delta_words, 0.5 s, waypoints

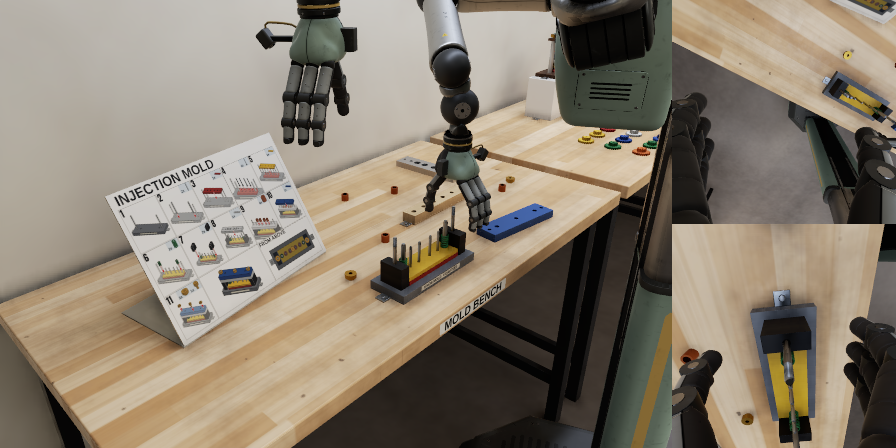R 237 548 1129, 0 100 -4, 68 -3 -73, 113, tips 0 -67 145, 23 65 147, 0 64 146, -23 64 147. L -27 243 837, 0 100 0, 38 0 92, 126, tips 0 76 145, 23 -74 147, 0 -74 147, -23 -74 147. Base. Camera 655, -2 45 89, 100 4 0

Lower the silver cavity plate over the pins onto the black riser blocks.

R right 5 up 56 away 98 cw 16 tipright 1 close 33t500514499i500479500m500479500r500479500 L right 1 away 1 B500500500
